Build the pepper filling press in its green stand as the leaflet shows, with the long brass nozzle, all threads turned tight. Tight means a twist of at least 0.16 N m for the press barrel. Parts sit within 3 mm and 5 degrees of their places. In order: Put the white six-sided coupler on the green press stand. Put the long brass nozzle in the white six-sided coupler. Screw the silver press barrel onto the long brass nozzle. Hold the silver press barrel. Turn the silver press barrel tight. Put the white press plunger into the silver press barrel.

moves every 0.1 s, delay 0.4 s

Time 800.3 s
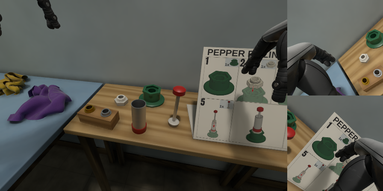C535 R562529303500600500523500597096t515488623i521606624m504606625e614508240 L447506314500600500477500403096t515512623i521394624m504394625e391506272

hold
R500499500
R500496499e500503504 L500501500e499499499
R500493499e499504506 Le497497498
R500490499e498501505 L500501501e496495497
R499488499e497497504 Le495494495
R500486500e497495503 Le494493494
R500484500e496492502 Le494491494
R500482499501500500500e496489500 Le493490493
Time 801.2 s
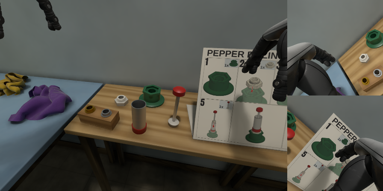C535 R563529303500600500523500597096t515488623i521606624m504606625e613511243 L447508315500600500477500403096t515512623i521394624m504394625e390507272

R500480500e495488500 Le493489492
R500480500e494487500 Le493489492
R500480500e494486500 Le493489492
R500479500e494486500 Le494488492
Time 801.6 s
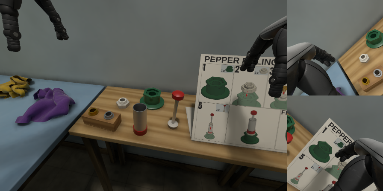C535 R563529307500600500523500597096t515488623i521606624m504606625e613514248 L448515319500600500477500403096t515512623i521394624m504394625e389510273

R500479500e493487501 Le494489493
R500480501e494486500 Le494488492
R500482501e494487500 L500500500e495487492
R500483501e494489500 Le495489493
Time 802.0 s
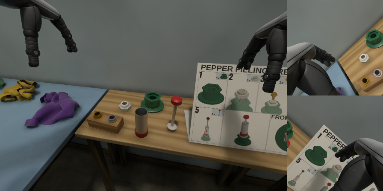C535 R564529311500600501523499597096t515488623i521606624m504606625e611518252 L449524324500600500477500403096t515512623i521394624m504394625e387514274

R500485501e495489500 L500500500e496489494
R500487501e495491500 Le496489495
R500490500499500500500e495495502 L500499499
R500493500e496498503 Le498494497
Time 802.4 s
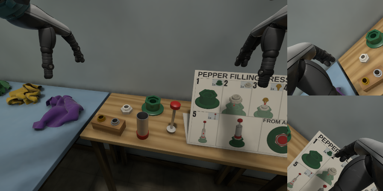C535 R565529316500600501523499597096t515488623i521606624m504606625e610521257 L450532328500600500477500403096t515512623i521394624m504394625e386517275

R501497501e496502504
Re497502503
R500500500
hold
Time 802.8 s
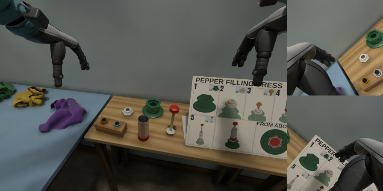C535 R566531319500600500523500597096t515488623i521606624m504606625e609525260 L451539331500600500477500403096t515512623i521394624m504394625e386521277

hold
R500499500 B504499500
B515495500
B529491500
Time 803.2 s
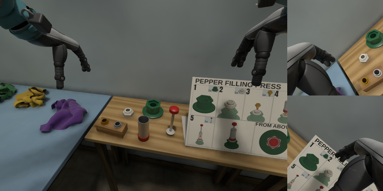C535 R566531320500600500523500597096t515488623i521606624m504606625e608527261 L451540331500600500477500403096t515512623i521394624m504394625e385521277

B542487500
B549485500
B549485500
B543487500
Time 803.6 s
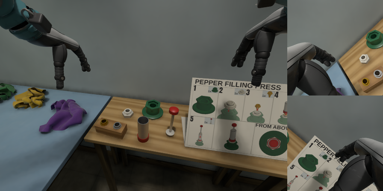C534 R566531320500600500523500597096t515488623i521606624m504606625e610527264 L451540331500600500477500403096t515512623i521394624m504394625e387521280

B533490500
B519494500
hold
hold
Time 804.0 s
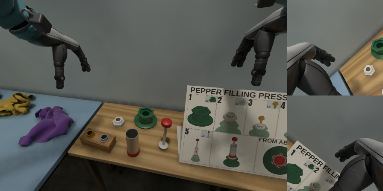C535 R566531320500600500523500597096t515488623i521606624m504606625e609527263 L451540331500600500477500403096t515512623i521394624m504394625e386521278

hold
hold
hold
hold
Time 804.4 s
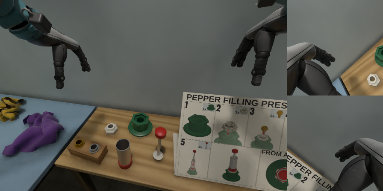C535 R566531320500600500523500597096t515488623i521606624m504606625e608527261 L451540331500600500477500403096t515512623i521394624m504394625e385521276

hold
L502513504500505500500t500496501i500505501m500505500
L505527509500510500500t500490501i500510501m500511500
L507539513500514500500t500489501i500512501m500512500
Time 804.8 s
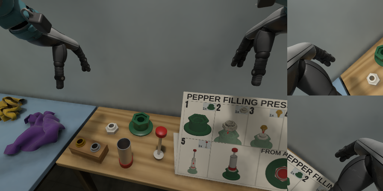C535 R566531320500600500523500597096t515488623i521606624m504606625e608527261 L451540331500600500477500403096t515512623i521394624m504394625e385521277

L509545514500518500500t500487500i500512500m500512500
L509549515500519500500t500488500i500511500m500512500
L509550516501519499500t500488500i500511500m500512500
L509550516501519499500t500495500i500502500m500502500e502514506
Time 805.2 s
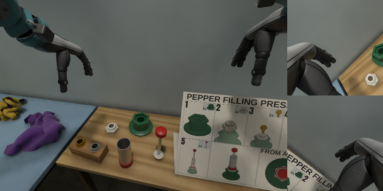C535 R566531320500600500523500597096t515488623i521606624m504606625e608527261 L452547334500600500468500405088t515505624i521403626m504402625e384526277

L509550516500519500500t500485499i500509499m500504499e504513508
L509549516500519500500t500497500i500503500m500503500e508513512
L509550516500519500500t500492500i500506500m500505500e511513514
L509550516501519499500t500504500i500499500m500502500
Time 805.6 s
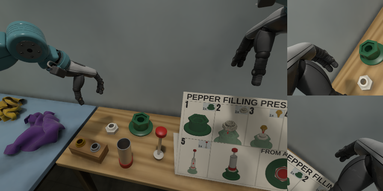C535 R566531320500600500523500597096t515488623i521606624m504606625e608527261 L456569340500600500443500418059t515490624i521417626m504416625e384533279

L509549515501518499500
L507543512500515500500
L505533509500511500500
L503519504501506500500
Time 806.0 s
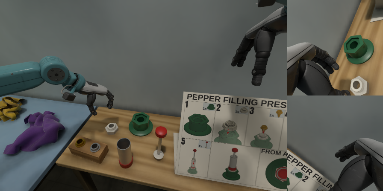C535 R566532320500600500523500597096t515488623i521606624m504606625e608527261 L461593348500600500420500441047t515483624i521422625m504420625e389540286

L501506501
hold
hold
hold
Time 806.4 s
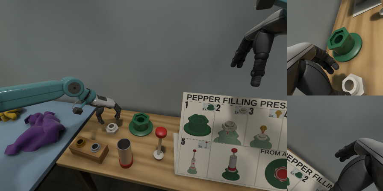C535 R566532320500600500523500597096t515488623i521606624m504606625e608527261 L463608352500600499411500455052t515487624i521420625m504420625e394547291

hold
L500509500
L500519500
L500521499
L501517499
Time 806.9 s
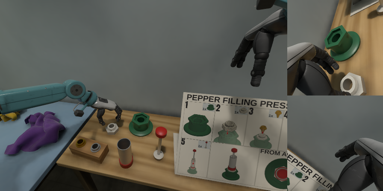C535 R566532320500600500523500597096t515488623i521606624m504606625e608527261 L463608352500600500411500455052t515487624i521420625m504420625e394547291

L501510499
L500503500
hold
hold
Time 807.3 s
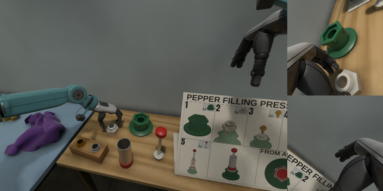C535 R566532320500600500523500597096t515488623i521606624m504606625e608527261 L463615352500600500411500455052t515487624i521420625m504420625e395550291

Lt500497500i500503500m500502500
Lt500495500i500505500m500504500
Lt500495500m500504500
Lt500496500i500505500m500504500
Lt500496500i500505500m500504500
Lt500496500i500505500m500504500
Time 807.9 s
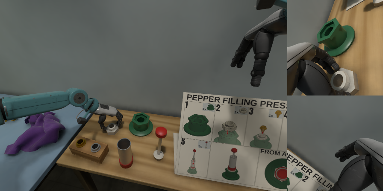C535 R566532320500600500523500597096t515488623i521606624m504606625e608527261 L463617352500600500411500455048t515485624i521423625m504422625e395550291

Lt500496500i500504500m500504500
Lt500501500i500499500m500504500
Lm500504500
Lt500496499i500503499m499500500
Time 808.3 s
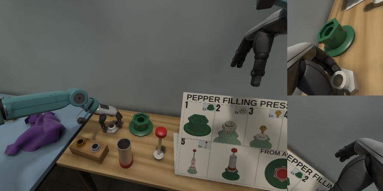C535 R566532320500600500523500597096t515488623i521606624m504606625e608527261 L463617352500600500411500455039t515481624i521428625m504426625e395550291

Lt501486498i500509499m500501500
Lt501483497i500510498m500502499
L500498500t501486497
L500489500t501486498i499510498m500505499e499492501
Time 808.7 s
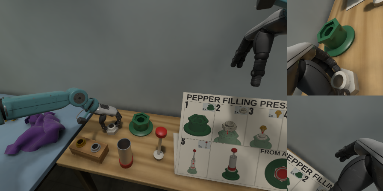C535 R566532320500600500523500597096t515488623i521606624m504606625e608527261 L463617352500600500411500455038t515481624i521428625m504430625e395550291

L501477501
R500500500 L505464501500499500500
L510456501500497500500
L520458503500494500500
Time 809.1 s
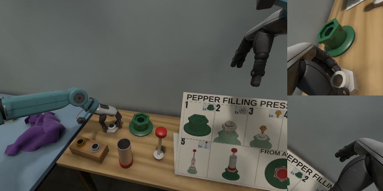C535 R566531320500600500523500597096t515488623i521606624m504606625e608527261 L463613352500600500411500455034t515478624i521430625m504429625e395548291

L532466505499492500500
L542481506499490500500e526484518
L548495507500488500500e534487521
L549505508501488500500t500485497i500509498m501506498e538493521
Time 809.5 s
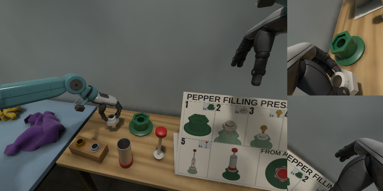C535 R566531320500600500523500597096t515488623i521606624m504606625e608527261 L468598353500600501413500451033t515478625i521430625m504429625e396542292

L547508507501488500500t501483496i499511498m501507498
L537511505500490500500t501481495i499512497m501508497
L525511504500493499500t501480495i499512497
L512508502t501484496i499510497m500507498
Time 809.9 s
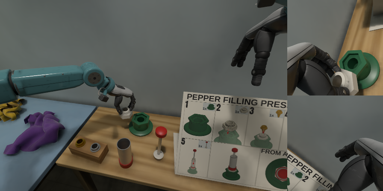C535 R566531320500600500523500597096t515488623i521606624m504606625e608527261 L487594355500600500422500437033t515478625i521430625m504429625e409537300

L504503500t500486497i499509498m500506498
L501500500501500500500i500508498
L500500500i500508498
hold
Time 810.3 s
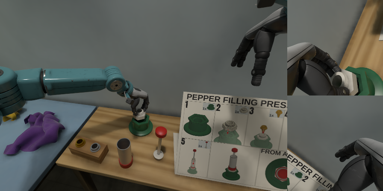C535 R566531320500600500523500597096t515488623i521606624m504606625e608527261 L499598357500600500429500429033t515478625i521431625m504429625e419538304

hold
hold
hold
hold
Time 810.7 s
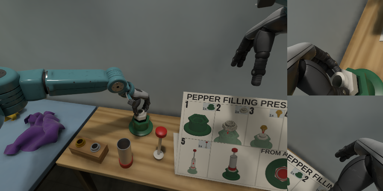C535 R566531320500600500523500597096t515488623i521606624m504606625e608527261 L499598357500600501429501429033t515478625i522431625m504429625e419538304

hold
L501502501494499503500
L503504501490498505500
L503504501493499504500
L501504500
L500502501
L500502502501500500500
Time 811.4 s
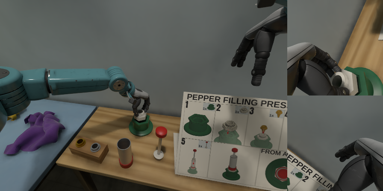C535 R566531320500600500523500597096t515488623i521606624m504606625e608527261 L499599357497600493430492429033t515478625i522431625m504429625e423538306

L500502501504500499500
L500504498506500499500
L499504497506500499500e493497498
L499505497506500499500e494496498
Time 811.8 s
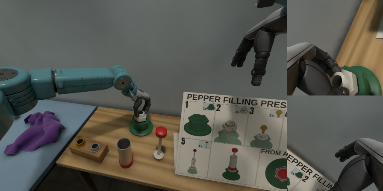C535 R566531320500600500523500597096t515488623i521606624m504606625e608527261 L500600357495599491431490429033t515478625i522431625m504429625e425539306

L500504497505500499500e494499498
L500504498
L500503499
hold
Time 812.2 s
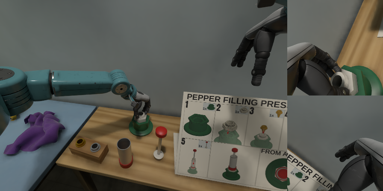C535 R566531320500600500523500597096t515488623i521606624m504606625e608527261 L499602357497600501431499428033t515478625i522431625m504429625e422538305

hold
Lt501489498i499506499m501504499
L500500500500501500500t500496500i500502500m500502500
Lt500501500i500499500m500499500
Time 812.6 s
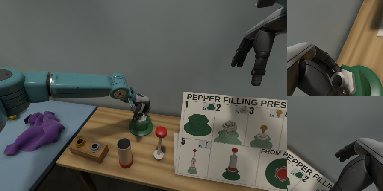C535 R566531320500600500523500597096t515488623i521606624m504606625e608527261 L500603356497600502431500428033t515478625i522431625m504429625e421538305

L499500500500502500500t500501500i500499500m500499500
Lt500501500i500498500m500498500
L500498500500501500500t500502500i500498500m500498500
L500489500t500505500i500494500m500494500
L497479499500500499500t500507500i500491500m500493500
L485475492500499499500
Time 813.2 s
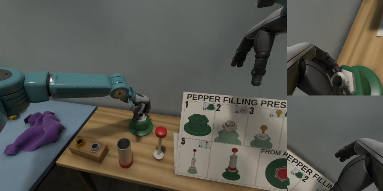C535 R566531320500600500523500597096t515488623i521606624m504606625e608527261 L499603356497600502429500430037t515480625i522429626m504427625e421538305

L471477484500497500500
L461486479499496500500t500501500
L457496477499496499500e458496477
L455503477499496499500
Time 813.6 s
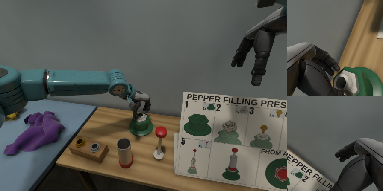C535 R566531320500600500523500597096t515488623i521606624m504606625e608527261 L498597356498600502429500430049t515486625i522422626m504421626e417535303

L454506476499495500500
L454507476499495500500
L455506476499495500500
L455506477499495500500
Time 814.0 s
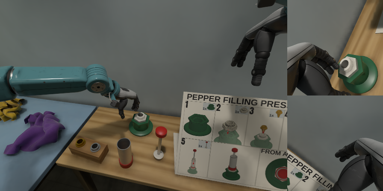C535 R566531320500600500523500597096t515488623i521606624m504606625e608527261 L481592347499600502433501426053t515487625i522419626m504420625e399534294

L455507477499496500500
L456507476499496500500
L457508477499496500500
L465509482499496500500
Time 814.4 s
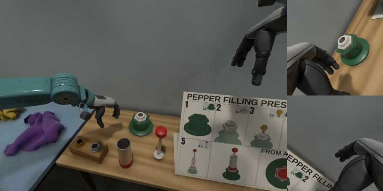C535 R566531320500600500523500597096t515488623i521606624m504606625e608527261 L462594336499600502439501421053t515487625i522419626m504420625e382538278

L476509487499497500500
L488506494
hold
hold
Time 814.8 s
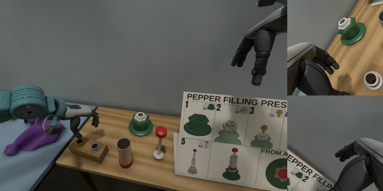C535 R566531320500600500523500597096t515488623i521606624m504606625e608527261 L442598326500600501444501417053t515487625i522419626m504420625e372544259

L500500500
L500501500t500497500i499503500m501503500
L500510500i499502500m501501500
L500519500t501491499i500506499m500503499
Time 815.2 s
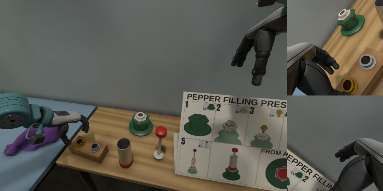C535 R566531320500600500523500597096t515488623i521606624m504606625e608527261 L438600324500600501445500416053t515487625i522419626m504420625e371545256

L499521500t500499500i500501500m500501500
L500517500t500493499i500505500m500504500
L500509500t500501500i500500501m500501500
L500503500t500501500
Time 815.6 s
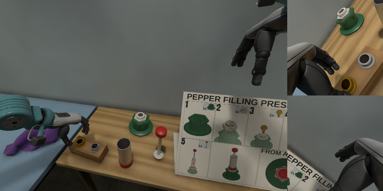C535 R566531320500600500523500597096t515488623i521606624m504606625e608527261 L438604324500600500445500416047t515484625i521422625m504422625e371545256

Li500499500
hold
Lt500497500i500505499m500502500
Lt500495500i500506500m500505500
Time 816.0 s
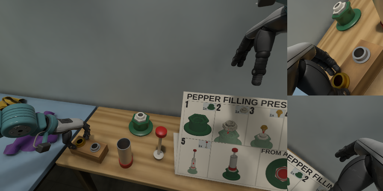C535 R566531320500600500523500597096t515488623i521606624m504606625e608527261 L438608324500600500445500416043t515482624i521424626m504424625e371545257

Lt500495500
Lt500495500i500505500m500505500
Lt500496500i500506500m500505500
Lt500496500i500506500
Lt500495500i500506500m500505500
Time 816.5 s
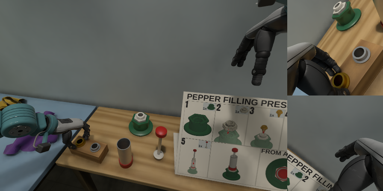C535 R566531320500600500523500597096t515488623i521606624m504606625e608527261 L438608324500600500445500416035t515478624i521430626m504427625e371545257

Lt499500500i500501500m500505500
Lt500499499i500503499m500499500
Lt500494498i500505498m500501499
Lt501488497i500508498m500502499
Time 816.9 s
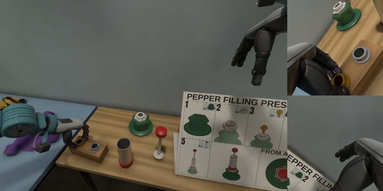C535 R566531320500600500523500597096t515488623i521606624m504606625e608527261 L438608324500600501445500416026t515475625i521435626m504433626e371545257

Lt501487497i499509498m500503499
L500498500m500504499
L500488500
L502477501i500510497m500502499
L512470506500498500500
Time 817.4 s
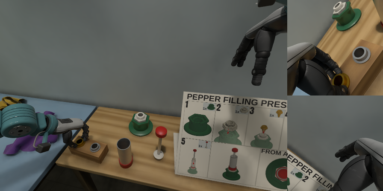C535 R566531320500600500523500597096t515488623i521606624m504606625e608527261 L438608324500600500445500416024t515473624i521436626m504433625e371545257

L524469513500496500500
L536475520499494500500e518482542
L544482524500493500500
L547486525501492500500
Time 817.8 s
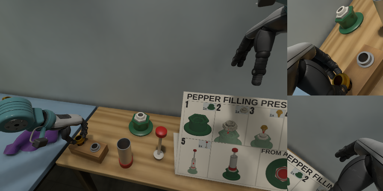C535 R566531320500600500523500597096t515488623i521606624m504606625e608527262 L440600325500600501446501416023t515473624i521436626m504434625e372544258

L547489525500492500500
L547489525500492500500
L547489525501492500500
L547489525501493500500e546486533
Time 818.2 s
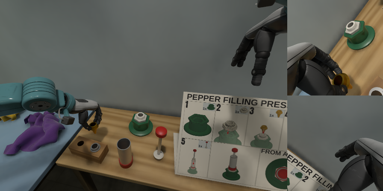C535 R566531320500600500523500597096t515488623i521606624m504606625e608527261 L458591335500600500455500411023t515473624i522436626m504434624e382537278

L547489525500493500500e550486529
L547491525501492500500e551491525
L545496524501492499500e551496521
L534506518501495499500
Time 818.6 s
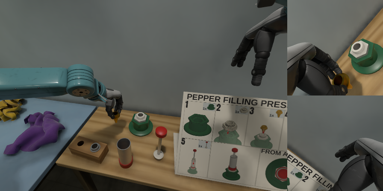C535 R566531320500600500523500597096t515488623i521606624m504606625e608527261 L478587346500600500466500406023t515473624i522436626m504434624e402531295

L521512512501497500500t503489498
L509509506
hold
L500501500
